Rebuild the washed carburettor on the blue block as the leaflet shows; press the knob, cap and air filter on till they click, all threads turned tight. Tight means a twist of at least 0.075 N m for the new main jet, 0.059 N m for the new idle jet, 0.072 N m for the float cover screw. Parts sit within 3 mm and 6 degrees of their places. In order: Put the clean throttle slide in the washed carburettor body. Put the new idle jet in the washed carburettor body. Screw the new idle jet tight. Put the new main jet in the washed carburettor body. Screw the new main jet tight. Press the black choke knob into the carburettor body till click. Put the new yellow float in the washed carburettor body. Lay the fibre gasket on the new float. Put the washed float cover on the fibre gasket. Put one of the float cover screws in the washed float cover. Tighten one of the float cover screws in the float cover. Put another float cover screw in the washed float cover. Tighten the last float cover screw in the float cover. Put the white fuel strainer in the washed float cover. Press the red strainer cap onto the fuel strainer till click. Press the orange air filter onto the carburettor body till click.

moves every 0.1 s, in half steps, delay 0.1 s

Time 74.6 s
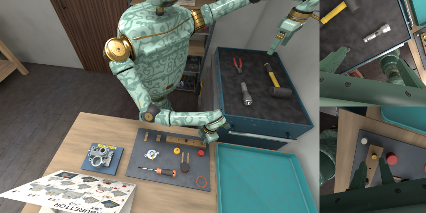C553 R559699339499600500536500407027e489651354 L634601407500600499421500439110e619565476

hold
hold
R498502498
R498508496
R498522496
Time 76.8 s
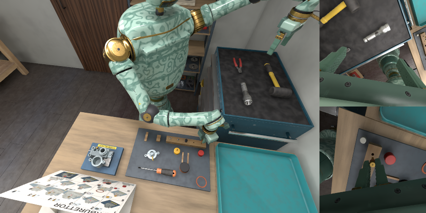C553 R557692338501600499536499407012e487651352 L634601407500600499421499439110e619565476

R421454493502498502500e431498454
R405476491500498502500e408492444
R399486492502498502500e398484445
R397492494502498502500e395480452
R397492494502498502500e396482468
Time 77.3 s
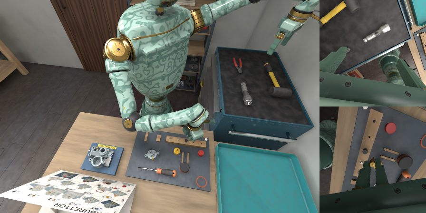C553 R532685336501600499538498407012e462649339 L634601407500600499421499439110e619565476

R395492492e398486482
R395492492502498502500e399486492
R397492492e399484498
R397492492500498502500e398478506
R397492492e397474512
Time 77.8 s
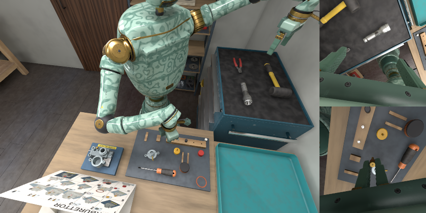C553 R504682334501600499540499408012e433645337 L634601407500600499421499439110e619565476

R397492492502498502500e397468520
R397494494e396460526
R397494492500498502500e396450530
R395494492
R397494492
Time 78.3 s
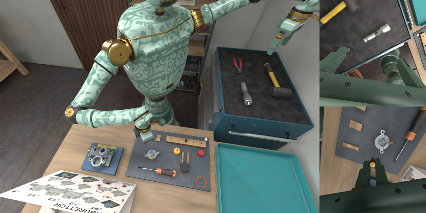C553 R475680332500600500541500409012e405632345 L634601407500600499421499439110e619565476

R415496494500498500500e425386519
R435496496e454352498
R445494495500498500500e490314481
R441494496500496500500e517304484
R421494493e521330510
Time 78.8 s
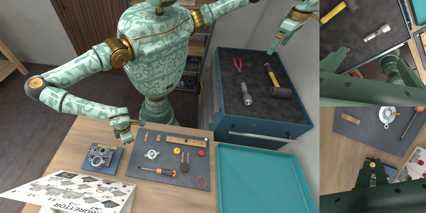C553 R456679331499600500544500410012e395589345 L634601407500600499421500439110e619565476

R403492491e511372533
R395492490500500500500e502410542
R397492492500498500500
R397494492500498500500
R401498493500496502500
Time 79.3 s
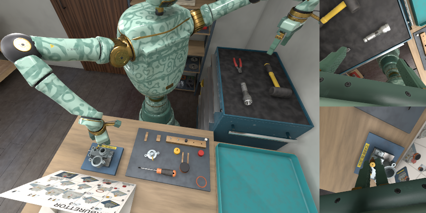C553 R428677328501600500544500410012e396564356 L634601407500600499421500439110e619565476

R403506493
R419518494
R456536498500498500500
R486538499
R498518500
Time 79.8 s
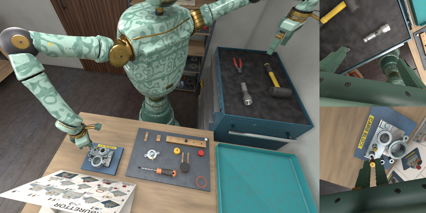C553 R411684327500600500546500411012e393566358 L634601407500600499421500439110e619565476

R500502502
hold
hold
R498502500
R496502500
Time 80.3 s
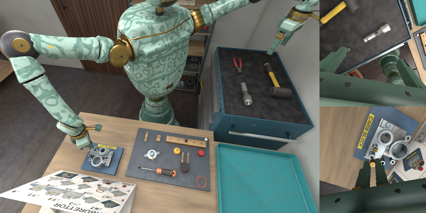C553 R411684327500600500546500411012e393567357 L634601407500600499421500439110e619565476

R496502500500500502500
R494502503
R496504502500500502500
R498506500
R500510500
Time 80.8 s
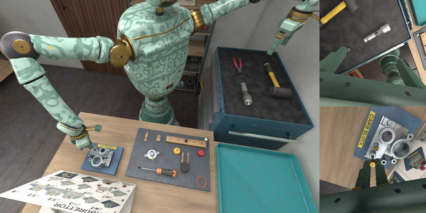C553 R410686327499600500546501411012e393567357 L634601407500600499421500439110e619565476

R500510500
R498508500
R500508502
R500510502
R500512500
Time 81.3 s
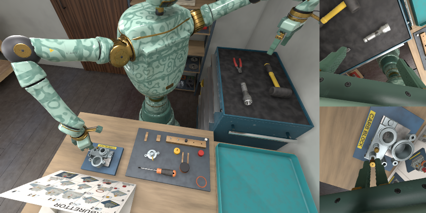C553 R410688328499600500546501411012e393570355 L634601407500600499421500439110e619565476

R498510500
R498508500
R500508500
R500510500
R500508500
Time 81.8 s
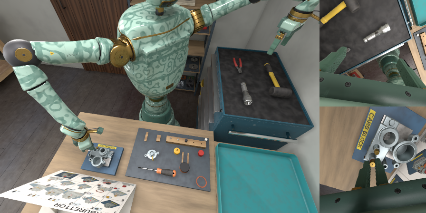C553 R410691327499600500546501411012e392572354 L634601408500600499421500439110e619565476

R500500500
hold
hold
hold
hold
hold
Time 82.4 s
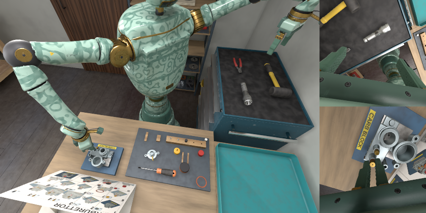C553 R410691327499600500546501411012e392572354 L634601407500600499421500439110e619565476

R498500500500546500504
R498500500500592500500
R498500500500606500500
R498500500500606500500
R498500500500606500500
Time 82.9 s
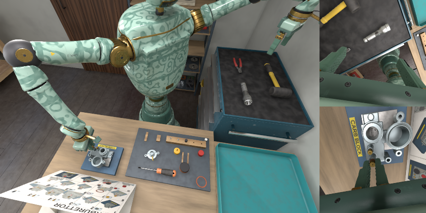C553 R410691328499600501473500404012e394571353 L634601407500600499421500439110e619565476

R498500500500606500500
R498500500500606500500
R498500500500606502500
R498500500500606502500
R498500498498606500500
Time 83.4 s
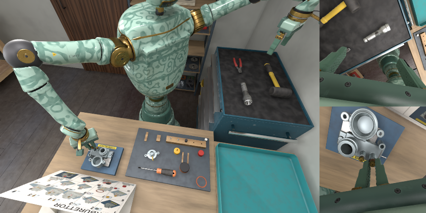C553 R410691328499600501404499473012e397569350 L634601407500600499421500439110e619565476

R498500498498606500500
R496500498500606500500
R496500500500606500500e511496491
R496500500500606502500
R496500500500606502500
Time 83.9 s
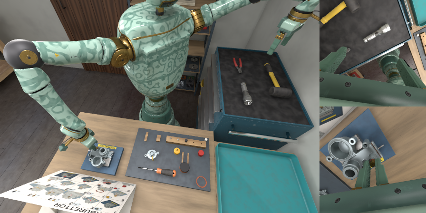C553 R410691328499600501427499568012e401568347 L634601407500600499421500439110e619565476

R496500500500606502500
R494500501500606502500
R494500501500600502500
R494500501500562502500
R494500501500520502500
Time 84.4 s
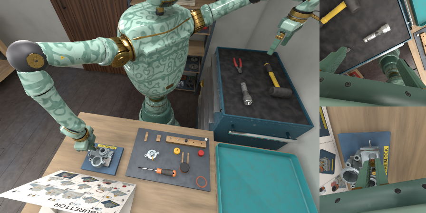C553 R411691327499600500506500600012e407566342 L634601407500600499421500439110e619565476

hold
hold
R498500500500500500500
hold
hold
hold
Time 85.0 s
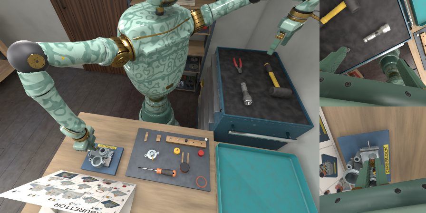C553 R411691327499600500509500600012e407566342 L634601407500600499421500439110e619565476

R500500500500500500500
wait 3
R500500500500500500510
R500500500500500500506
hold
hold
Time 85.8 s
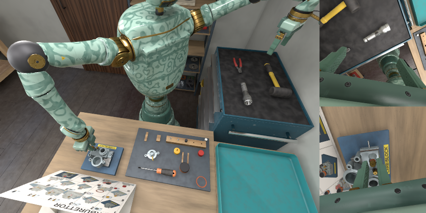C553 R411691327499600500509500600018e408566342 L634601407500600499421500439110e619565476

R498498502500488500500
R496498502500446500500
R496498500500410500500
R498498500500396500500
R500498502500394500500
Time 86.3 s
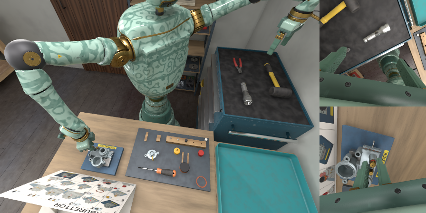C553 R410691327499600500452499588018e402567347 L634601407500600499421500439110e619565476

R500498502500394500500
R500496500500394500500
R500498500500394500500
R502498504502394500500
R502498502500394500500
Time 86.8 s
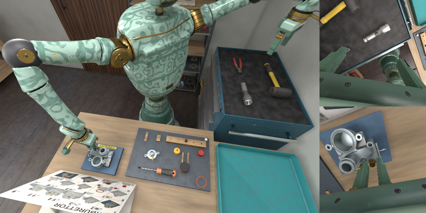C553 R410690327499600501400499505018e397569351 L634601407500600499421500439110e619565476

R500500500500394500500
R500500500500394500500
R500498500500394500500
R498498500500394500500
R498500500500394500500
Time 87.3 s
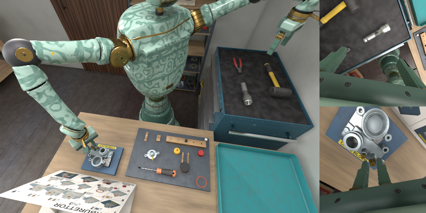C553 R410690328499600501444500417018e394570353 L634601407500600499421500439110e619565476

R500500500500394500500
R500500500500394500500
R500500500500394500500
R500502500500404500500
R500500500500444500500
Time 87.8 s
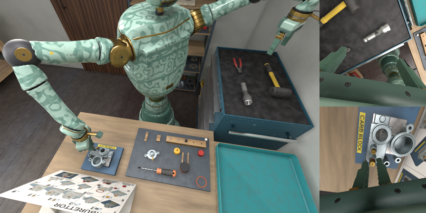C553 R410691327499600501539501408018e392572355 L634601407500600499421500439110e619565476

R498500500500482500500
hold
R500500502500500500490
hold
hold
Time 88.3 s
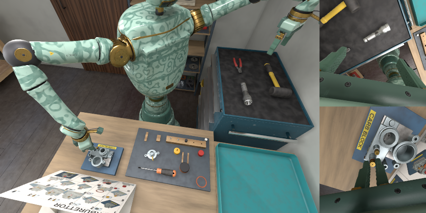C553 R410691328499600501547501412012e392572355 L634601407500600499421500439110e619565476

hold
R500498500500512500495
R500498500500550500500
R500498500498588500504
R500498500498604500500
R500498500500606500500
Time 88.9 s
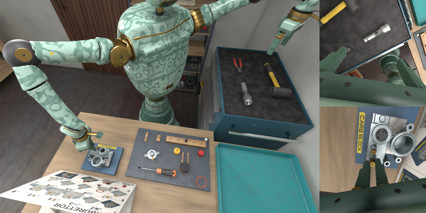C553 R410691328499600500501500400012e393571354 L634601407500600499421500439110e619565476

R500498500500606500500
R500498500500606500500
R500498500500606500500
R500498500500606500500e506498495
R500498500500606500500
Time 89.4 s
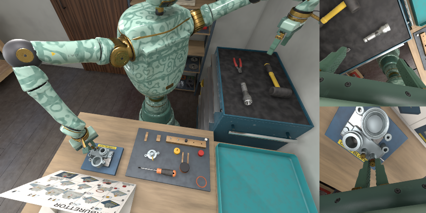C553 R410691328499600501410499456012e395570352 L634601407500600499421500439110e619565476

R500498500500606500500
R500498500500606500500
R500498500498608500500
R498498500500606502500
R498498500500606500500e511494491
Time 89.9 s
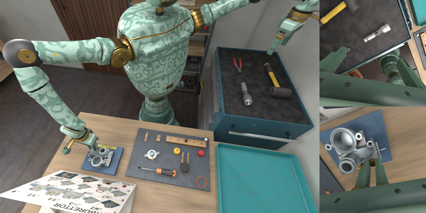C553 R410691328499600500411499545012e399568349 L634601407500600499421500439110e619565476

R498500500498606500500
R498500500500606502500
R498500500500606500500
R498498500500596500500
R498498500500556502500
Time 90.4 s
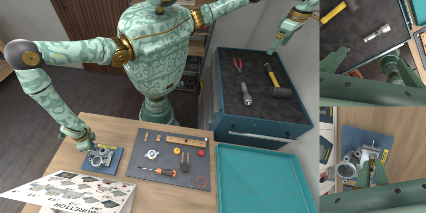C553 R411691327499600500491500600012e404566345 L634601407500600499421500439110e619565476

R498498500500518502500
hold
hold
R498498500500498500510
R498498500500498500506
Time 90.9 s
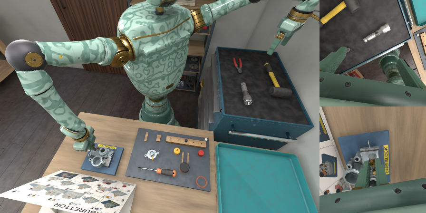C553 R411691327499600501507499600012e405566344 L634601407500600499421500439110e619565476

R498500502
hold
R500500502500490500500
R500498500500450500500
R500496500500412500500
